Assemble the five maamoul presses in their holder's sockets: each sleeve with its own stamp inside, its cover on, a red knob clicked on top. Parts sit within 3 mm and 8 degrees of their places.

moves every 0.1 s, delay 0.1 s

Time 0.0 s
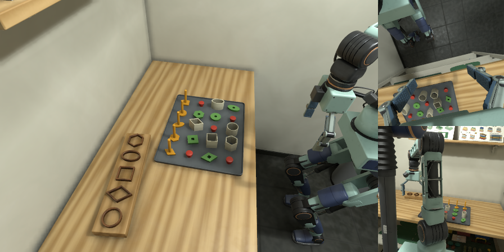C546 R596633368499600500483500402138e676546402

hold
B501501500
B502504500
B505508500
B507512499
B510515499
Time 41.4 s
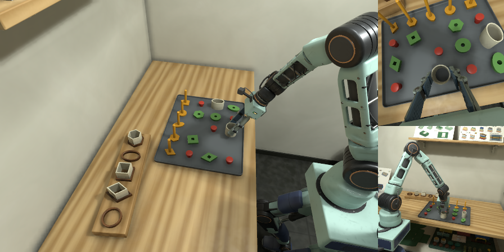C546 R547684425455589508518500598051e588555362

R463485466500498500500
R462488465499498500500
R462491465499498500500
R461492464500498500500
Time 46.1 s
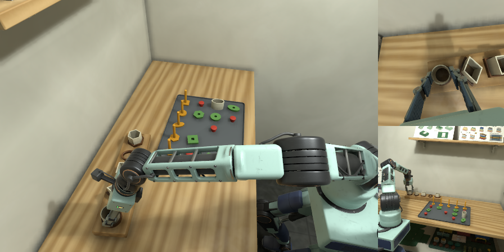C546 R435678322454589499498500600051e550590309

R500502501500500499516
hold
hold
hold
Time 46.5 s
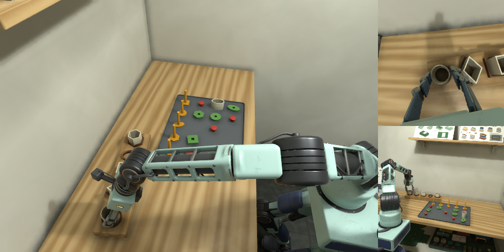C546 R435679323455589499498501600062e550591309

hold
hold
R509497499
R520493501
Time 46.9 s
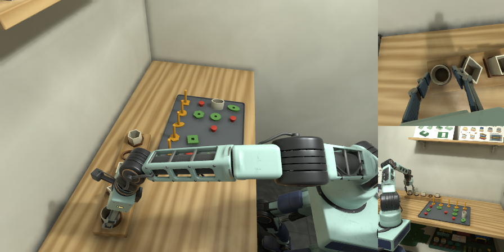C546 R435678323455589499498500600067e550591309

R534487507
R543486515500500500493
R545488523
R543490531500501499500
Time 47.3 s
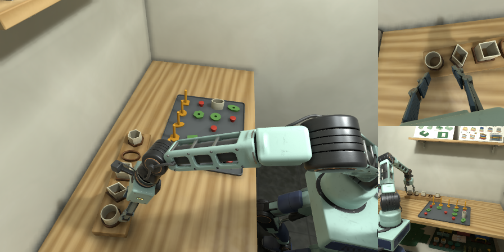C546 R451673328454589499498500600064e559578309

R538492537
R536494542500502499500
R533496544500502499500
R530497545500502499500
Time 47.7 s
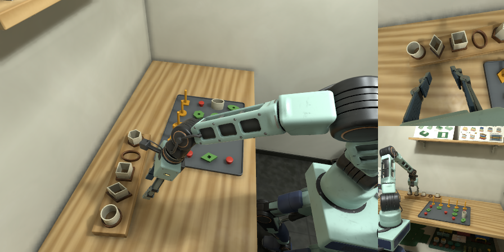C546 R466670345454589500500500600060e569565317

R528498547500502499500
R528498548
R527498547500502499500
R527498548
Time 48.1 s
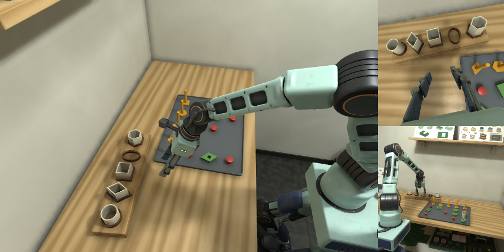C546 R478669366454589501502500600060e574560328

R527498547500502500500
R527498546500502500500
R527498547500502500500
R527498548500502500500
